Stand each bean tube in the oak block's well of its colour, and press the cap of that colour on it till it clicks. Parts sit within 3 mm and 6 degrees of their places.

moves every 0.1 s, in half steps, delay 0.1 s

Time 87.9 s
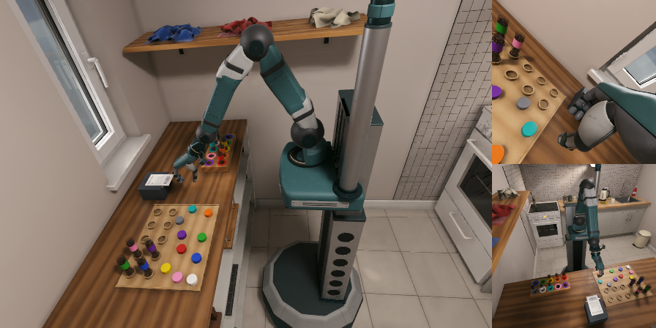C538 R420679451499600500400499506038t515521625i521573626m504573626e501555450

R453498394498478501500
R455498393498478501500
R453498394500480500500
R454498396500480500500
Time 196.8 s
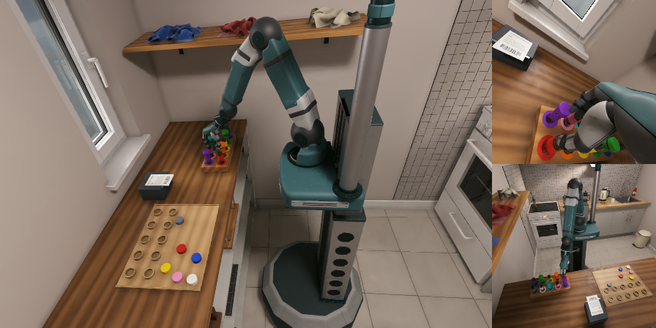C538 R442680508500600500416500555044t515517625i521576626m504577626e509554470

R471518391497474499500
R473518388497474499500
R473518388498472501500
R473516388498472501500
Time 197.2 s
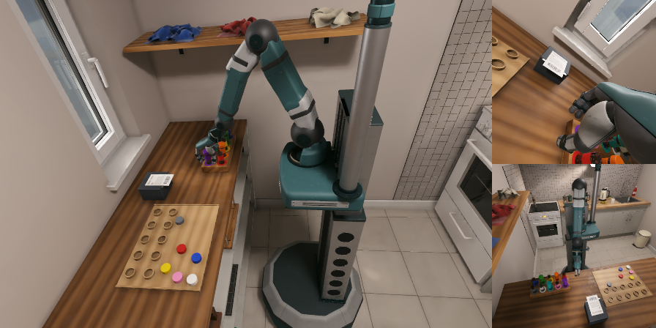C538 R437684485501600500407500537044t515517625i521576626m504577626e505554463

R473516388498472501500
R473518388498472501500
R473518388498472501500
R472516386498472501500
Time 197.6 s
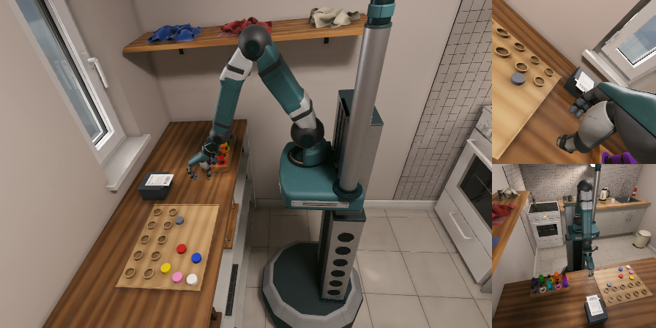C538 R432688463500600500401500516044t515517625i521576626m504577626e500556456

R472518386500472500500
R473518388500472500500
R474518387498474501500
R474516387498474501500
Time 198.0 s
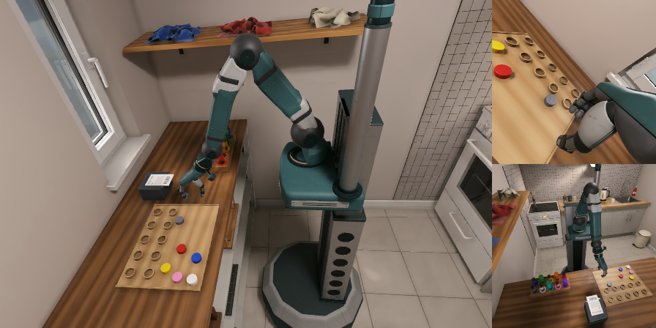C538 R425692436500600500400500493044t515517625i521576626m504577626e492560445

R474516387498474501500
R474518387498476501500
R475520389498478501500
R477524393498480501500
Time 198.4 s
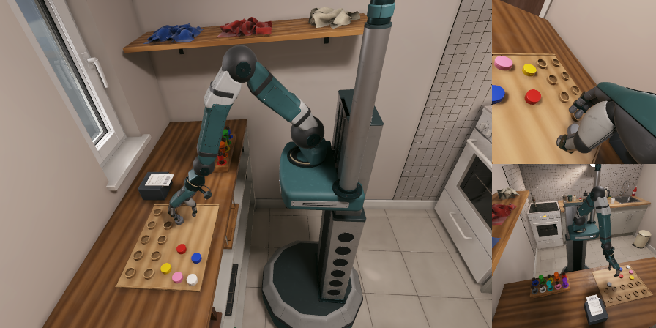C538 R421695416500600500403500477044t515517625i521576626m504577626e488564437

R479528405498482501500
R484530422500486500500
R491530450500490500500
R495528472
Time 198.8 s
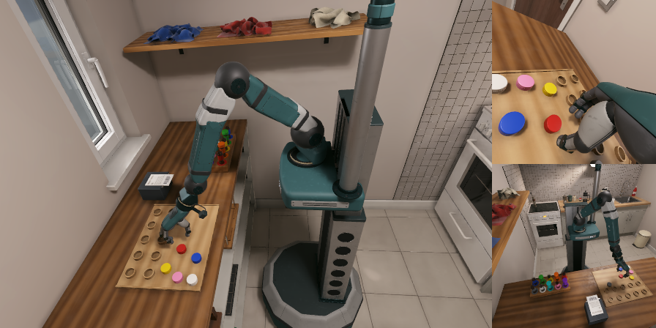C538 R416702397501600501407501464044t515517625i521576626m504577626e482572426

R499516487
R500506496
hold
hold
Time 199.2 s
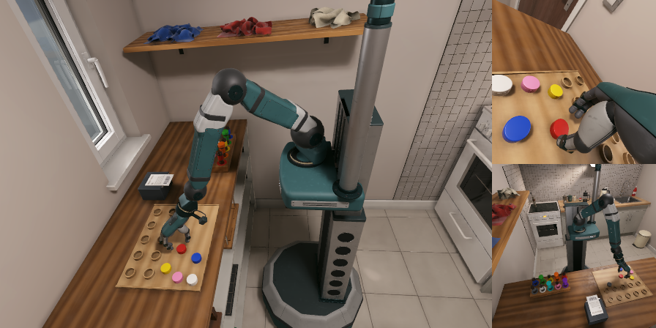C538 R416704396500600500407500464044t515517625i521576626m504577626e480574425

R500510500500500500500
R499522498
R499528498
R500528500
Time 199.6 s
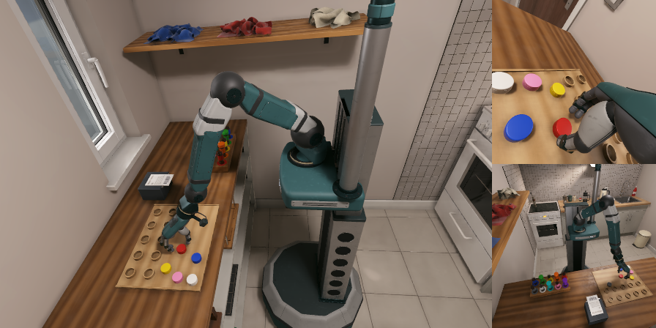C538 R416708395500600500407500464044t515517625i521576626m504577626e478577424

R501524502
R500518500
R500510500
hold
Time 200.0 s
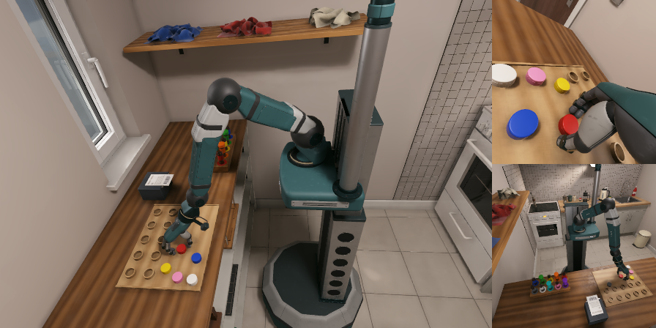C538 R416712395501600500407500464044t515517625i521576626m504577626e476579423

hold
Rt500504500i500494500m500494500
hold
Rt500505500i500494500m500494500
Rt500505500i500494500m500494500
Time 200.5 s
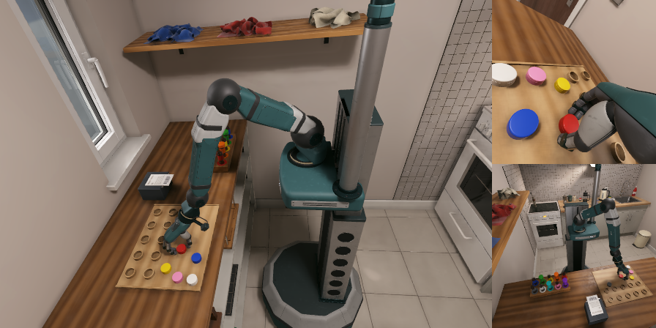C538 R416712395500600500407500464036t515520625i521571626m504572626e476580423

Rt500505500i500494500m500494500
Rt500500499i500499500m500494500
Rt500503499i500498499m500499499
Rt501509499i500495499m500499499
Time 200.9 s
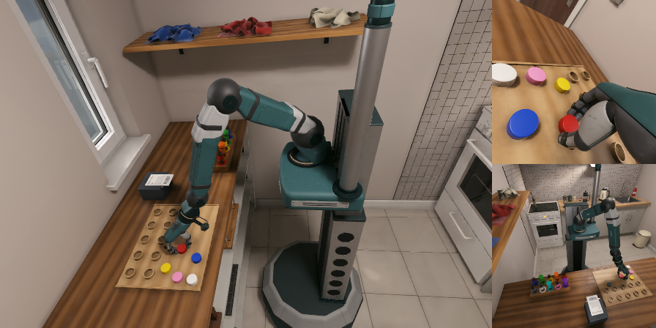C538 R416712395500600500407500464031t515521624i521568626m504566626e476580423

Rt501508499i500496499m500500499
Rm500499499
Rm500498499
hold
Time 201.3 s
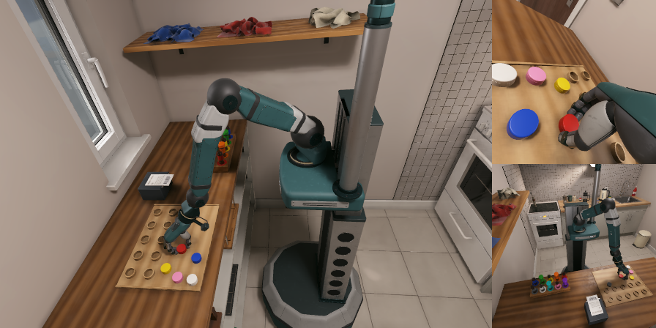C538 R416712395500600500407500464030t515523624i521568626m504568625e476580423

hold
R501482502i499495499
R503464507t500507499
R507454529500504500500
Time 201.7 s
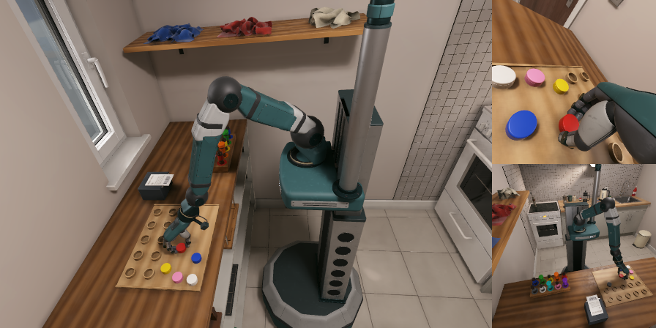C538 R416710396500600500407500464030t515523624i521568626m504568625e477579424

R514452552500510500500
R520456576500514500500
R524462594500518500500i500494499
R527470601500520500500t501508498m500497499
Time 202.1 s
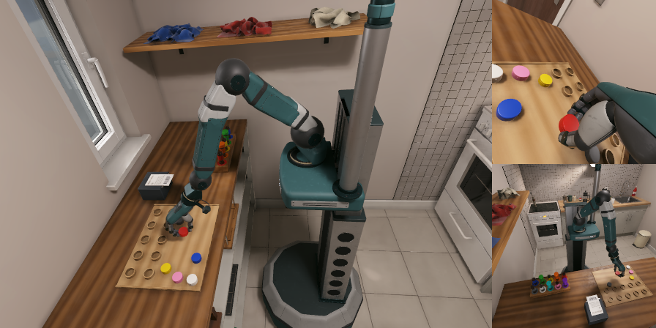C538 R420700409500600500404500472030t515523625i521568626m504568625e483569430

R527476605500522500500
R527480605502524499500
R526480608501524497500
R526478608502526499500
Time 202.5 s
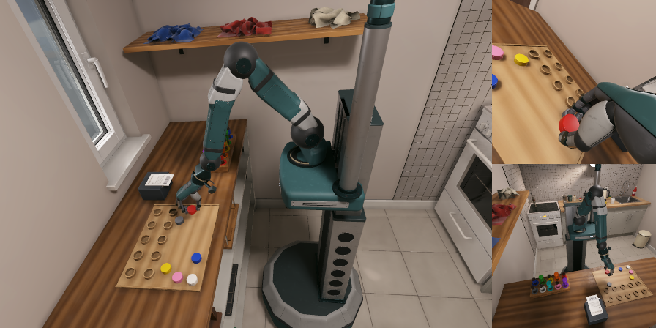C538 R426695430500600500401500488029t515523624i521568626m504567625e489562441

R526478608500526500500
R527480610502526499500
R527480610502528499500
R529480609500528500500
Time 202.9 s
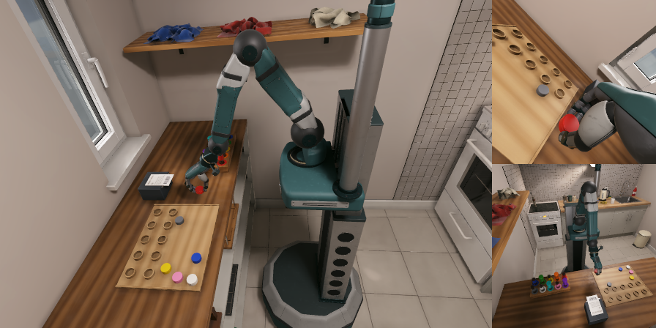C538 R432690453500600500400500508029t515523624i521568626m504567625e496557451

R529478609502528499500
R529478609502528499500
R527478612502530499500
R527480612500530500500
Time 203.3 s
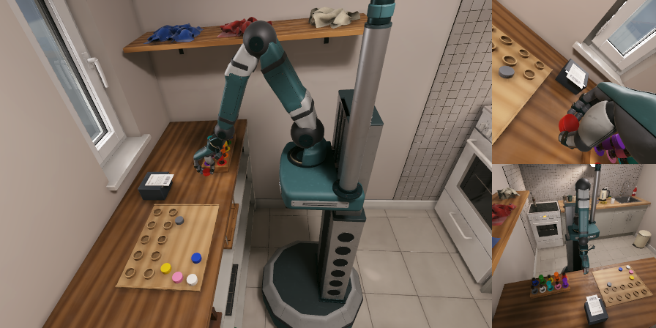C538 R438685475500600500405500530029t515523624i521568626m504567625e504554458

R529480611502530499500
R529480611502528499500
R529484609502526499500
R529492598502524499500
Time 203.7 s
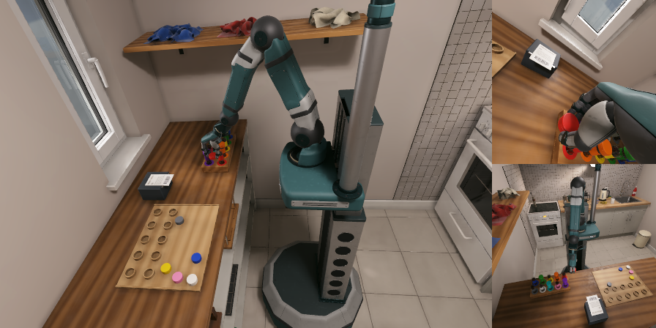C538 R444680501500600500414500552029t515523624i521568626m504566625e510553466

R523500584502520499500
R517512558500514500500
R510518537500508500500
R507512519
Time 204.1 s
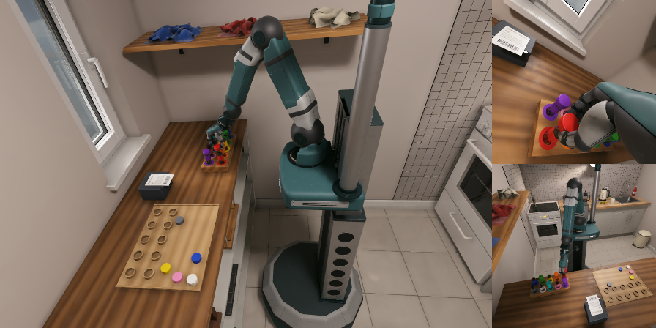C538 R447682512500600499421500561029t515523624i521568626m504566625e510554470

R503504507t500508499i500493498m500499500
hold
hold
R501506504497512508500
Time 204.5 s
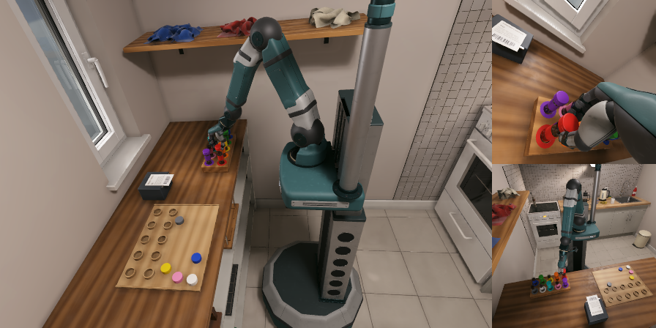C538 R448683514500600500421500561029t514523624i521567625m504567625e509555472

R504514505493522514500
R503516503495516509500
R502512499
R500510500
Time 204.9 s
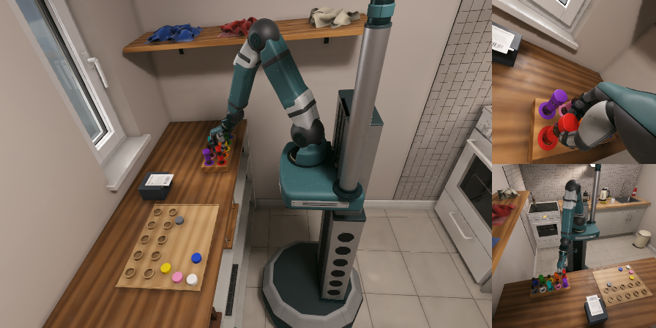C538 R448685515493600496428498569029t514523624i521567625m504567625e508556473

R500512500500500500500
R500514500
R500514500
R500510500
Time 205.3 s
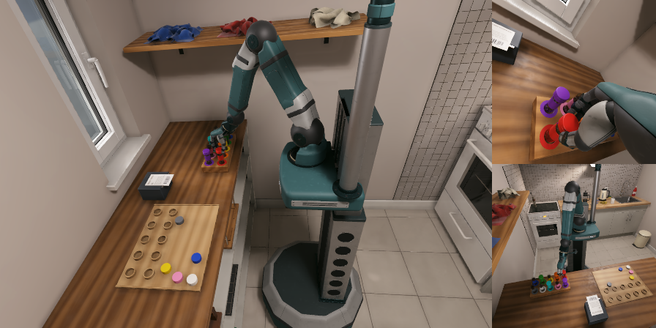C538 R448688515493600496428498569029t514523624i521567625m504567625e506557475

hold
hold
hold
Rt501504499i500497499
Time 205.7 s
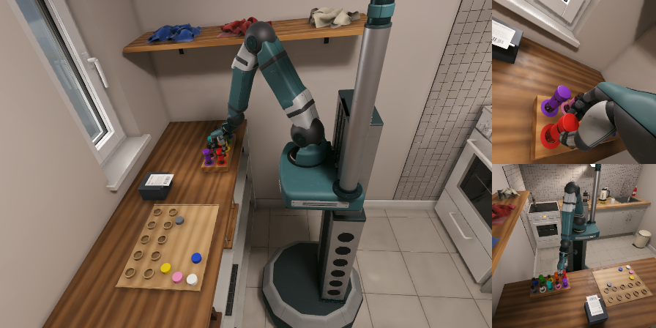C538 R448689515493600496428498569029t514523624i521567625m504567625e505558476

Rt501500500i500499500m500499500
Rt500498500i500502500m500502500
Rt500496500i500504500m500505500
Rt500495500i500507500m500507500
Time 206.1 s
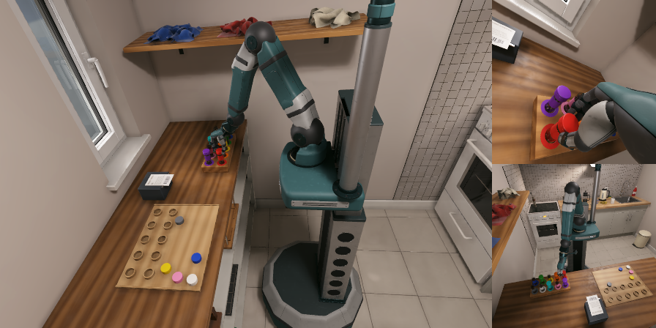C538 R448689515493600496428498569032t514521624i522569626m504568625e505558476

Rt500498500i500505500
Rm500503500
Rt501501500
R500494500
R502482499
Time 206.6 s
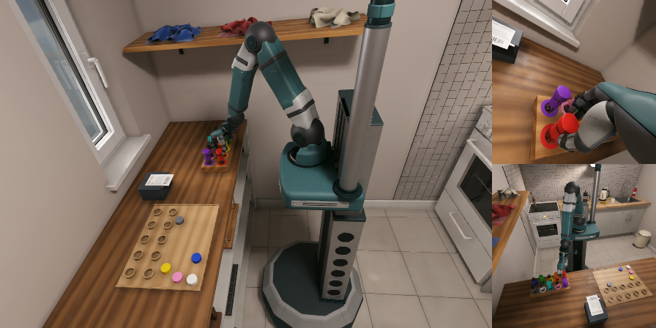C538 R448689515493600496428498569041t515519624i522575626m504574625e505558476

R501478497503494497500
R498480494506482489500
R496486495506480489500
R497494499504490494500
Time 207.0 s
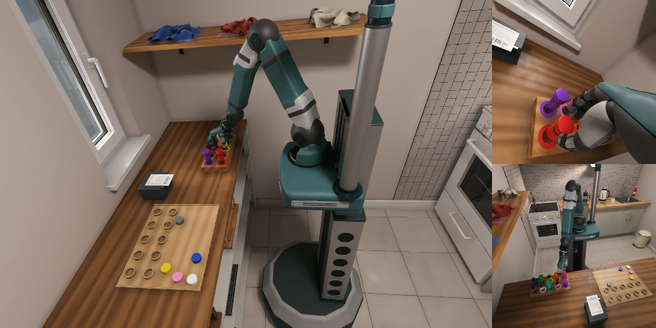C538 R448685514497600498424499564040t515519624i522575626m504574625e508556473

hold
hold
Rt500512500i500488500m500488500
hold
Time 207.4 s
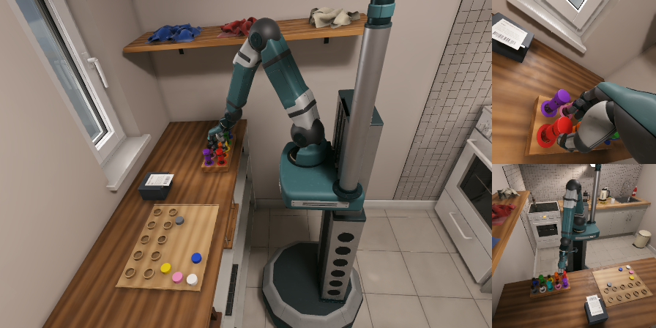C538 R448684514500600500421500561040t515519624i522575626m504574625e508555472

Rt500512500i499488500m500489500
Rt501509498i499493498m500497499
Rt500502500i500497500m500498500
Rt501509497i500492498m500496499
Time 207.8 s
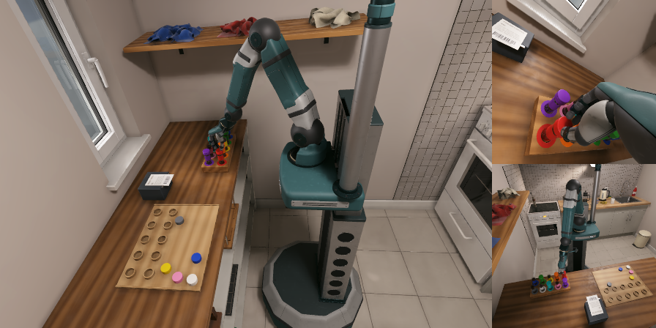C538 R448684514500600500421500561013t516533624i521561625m504561625e508555472

Rt502520492i499485495m500491497
Rt500504499i500497499m500498499
R500502500t499492503i500507502m500503501
R500508500m500505502
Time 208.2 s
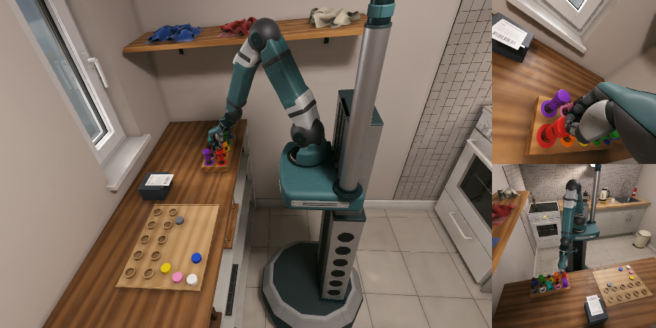C538 R448684514500600500421500561000t516543621i520553623m504555623e508555472

R500512500
R500514500
R500520500t499497501i501503501
R500524500t499497501m500501501
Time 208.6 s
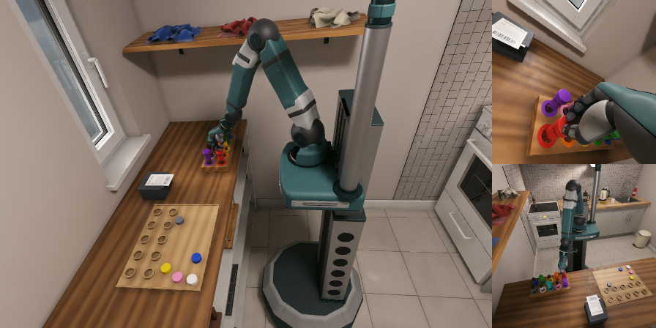C538 R448685514499600500421499561008t516536624i521558625m504559625e507556473

R500528500t499496501i501504501
R503530501m500502501
R503532501t499496501i500504501
Ri500505501
Rt499495502m500503502
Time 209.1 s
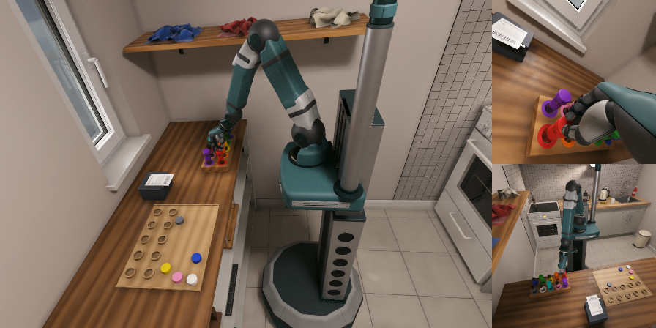C538 R448686514499600500421499561009t515535623i521558624m504559624e506556474

Ri500506502
Rt500501500i500501500m500501500
R502522499499500498500t500498501i500502501m500502501
R503506501t500492501i500508501m500508501
R501488493499498498500t500484501i500515501m500513501
R499474475500494500500t500482501i500516501m500515501
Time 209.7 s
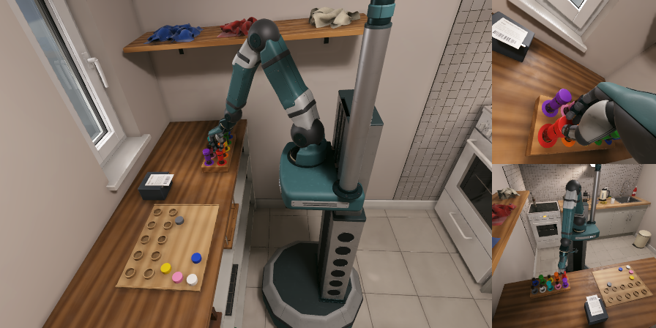C538 R448685514500600500421501561016t515532624i521563625m504564625e507556473

R494472448500488500500i500510500m500510500
R490486422500482500500
R486500405500476500500
R484508396500474500500
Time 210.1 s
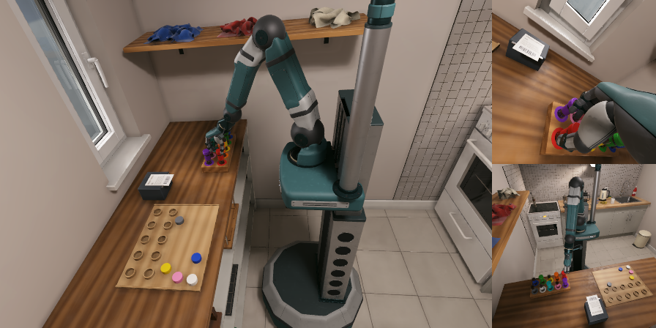C538 R446681498501600500413500550044t515517625i521576626m504576625e511552465

R485514392498472501500
R483516388498472501500
R483516388498470501500
R483516388498470501500
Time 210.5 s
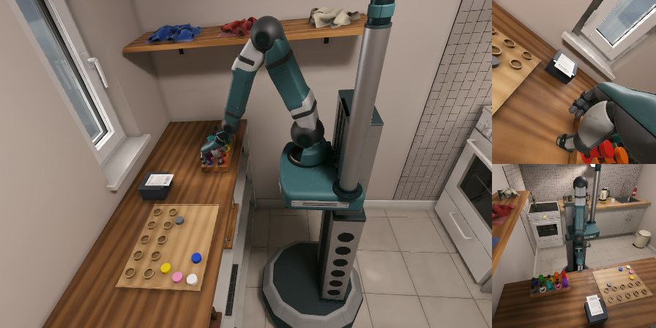C538 R444684478500600500406500533044t515517625i521576626m504577625e509552460

R484516386498470501500
R484518386498468501500
R484518386498468501500
R484516386498470501500
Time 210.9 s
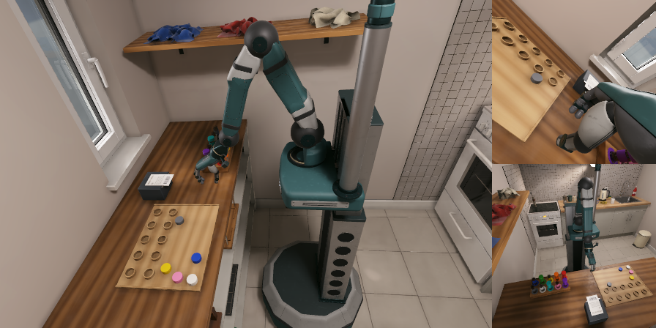C538 R441687455500600501401500510044t515517625i521576626m504577625e505553453

R484516386497470499500
R484516386498470501500
R484516386498470501500
R486516385498472501500
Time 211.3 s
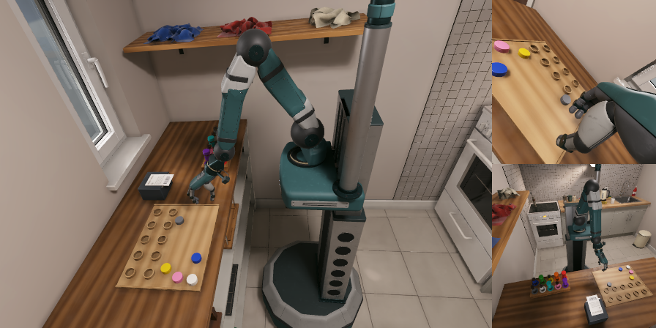C538 R438691432500600500401500487044t515517625i521576626m504577625e499556444

R486516385498472501500
R487518387498474501500
R487518387498476501500
R488520389498476501500
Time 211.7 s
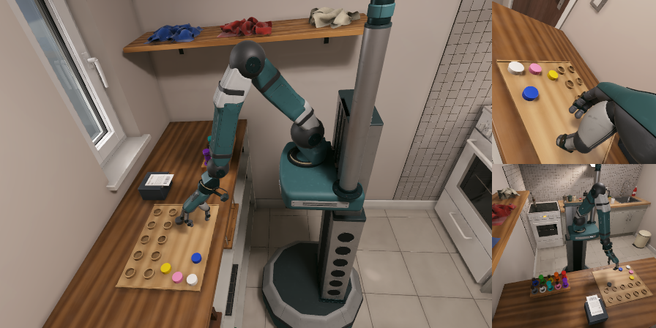C538 R435695409500600500405500468044t515517625i521576626m504577625e494560434

R490526399500480500500
R491530413499484498500
R493530434498488501500
R497530460
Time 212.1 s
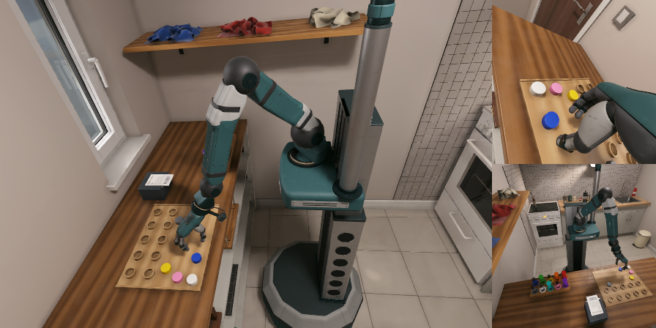C538 R432700389501600500411501454044t515517625i521576626m504577625e489567423

R501522480498496501500
R501510491500498500500
hold
hold
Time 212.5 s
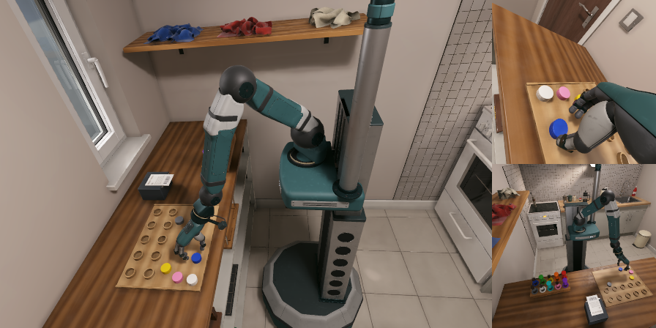C538 R432704385500600500412500452044t515517625i521576626m504577625e486571419

hold
R502510499
R502522499
R502530499
R500530500
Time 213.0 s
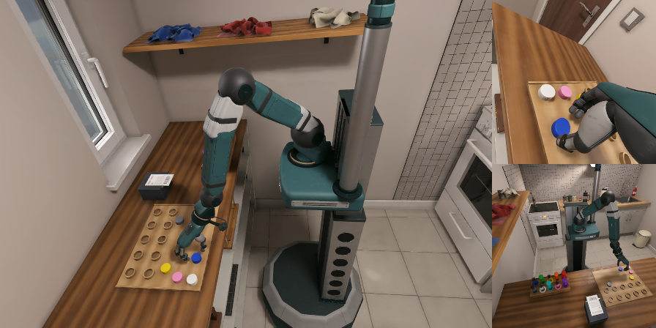C538 R432707385500600500412500452044t515517625i521576626m504577625e484574418

R500524500
R500520500
R500510500
hold
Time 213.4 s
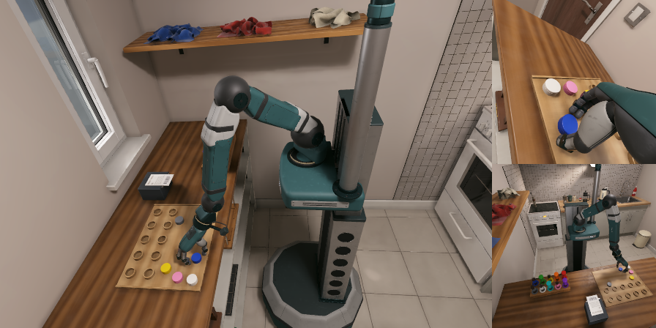C538 R432712385500600500412500452044t515517625i521576626m504577625e482577417

hold
Rt500507500i500494500m500495500
hold
Rt500506500i500494500m500495500
Rt500505500i500494500m500495500
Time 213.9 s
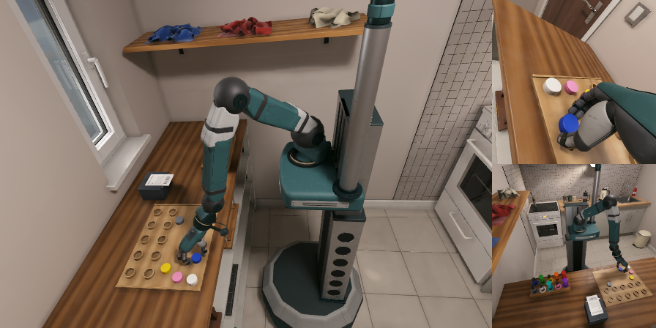C538 R432712385500600500412500452035t515522625i521572626m504573625e482577417

Rt500505500i500494500m500495500
Rt500500499i500500499m500495500
Rt500504499i500497499m500499500
Rt500509498i500495499m500499499
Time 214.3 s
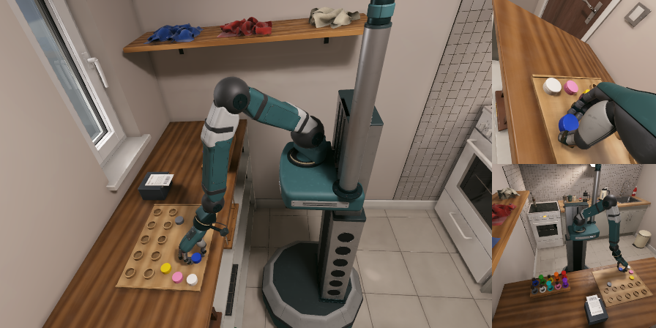C538 R432712385500600500412500452030t515523625i521569626m504568626e482577417

Rt500511498i500493499
Rm500498499
Rt501509498
hold
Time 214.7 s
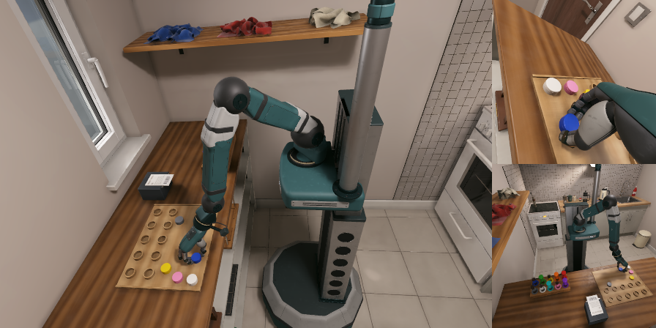C538 R432712385500600500412500452029t515525624i522568626m504569625e482577417

hold
R501482502
R501464508
R506454530500504500500
R507452555500510500500
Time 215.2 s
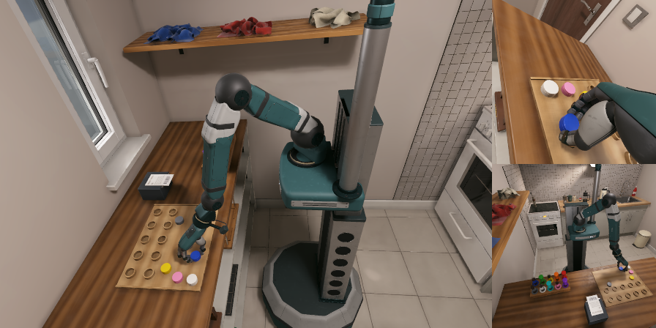C538 R432709386500600500412500452029t515525624i522568626m504569625e484574418

R508456581500516500500
R511464597500522500500
R512472605500524500500
R511478610502524499500
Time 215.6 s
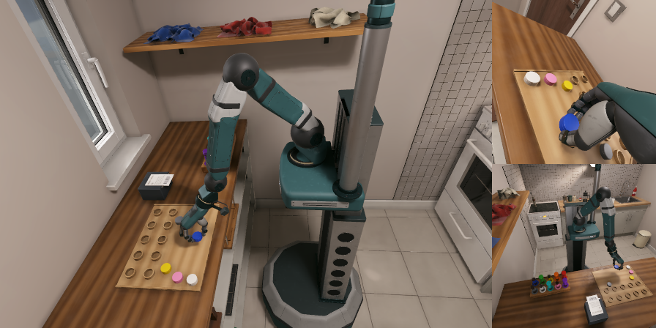C538 R434699401500600499407499463029t515525624i522568626m504569625e490565428

R511482610502526499500
R510482610502528499500
R510480612502528499500
R511480614502528499500t502508499m500497499
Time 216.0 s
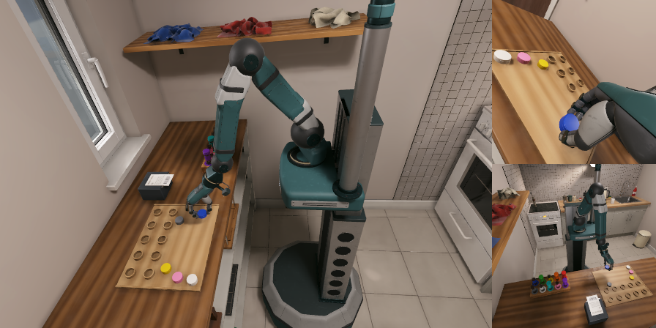C538 R437694424500600499402500482029t515525624i522568626m504569625e494559439

R511482614502530499500
R511482614502532499500
R514482615502532499500
R514480615502532499500
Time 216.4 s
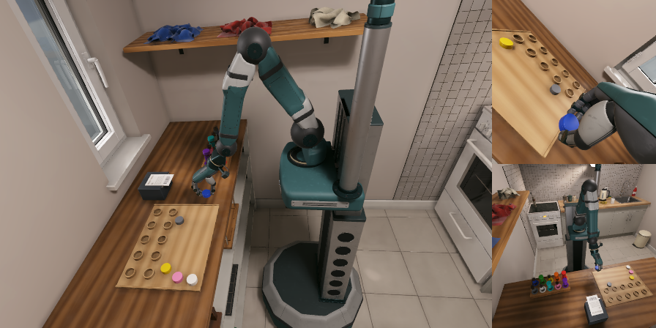C538 R439690447500600499400500504029t516524625i522568626m504569625e500555449

R514480615502530499500
R512480616502530499500
R512480616502530499500
R514480615502530499500
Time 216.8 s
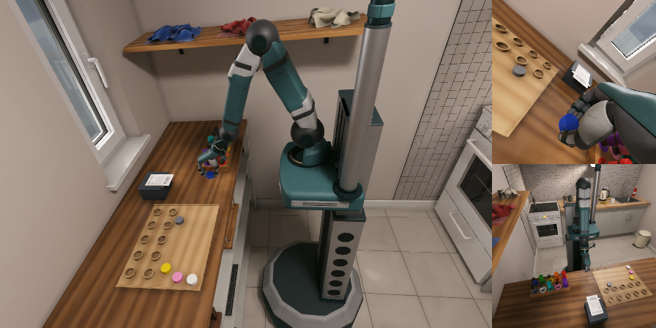C538 R442686471500600499404500527029t516524625i522568626m504569625e506553457

R514480615500530500500
R516482614502528499500
R516482614502526499500
R516480614502526499500
